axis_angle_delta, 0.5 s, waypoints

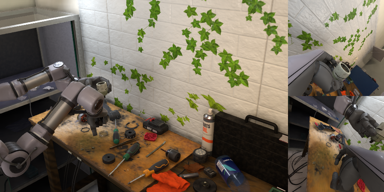R 585 -209 797, 1 -3 -100, 65 76 -2, 10, tips 15 29 108, 22 64 110, 5 43 74, -11 40 66, -27 38 59. L 682 -157 936, -22 -97 -13, -96 24 -11, 32, tips 15 -21 124, 23 -72 125, 5 -65 125, -12 -43 56, -28 -40 51. Base. Camera -29 -1119 1462, 64 64 -43, 70 -71 -3

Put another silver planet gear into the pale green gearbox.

right position: 0.6 3.5 -5.0; rotation: 0.87 0.28 0.41 1.6; gripper: 0.9; thumb: 0.0 0.0 0.0; index: -0.1 -0.1 0.0; middle: 0.0 0.0 -0.1; ring: 0.0 0.0 0.0; little: 0.0 0.0 0.0
left position: 0.1 0.0 0.1; gripper: 1.8; thumb: 0.5 -4.3 -1.8; index: -0.2 2.1 -0.6; middle: 0.0 1.8 -0.8; ring: 0.0 0.0 0.0; little: 0.0 0.0 0.0
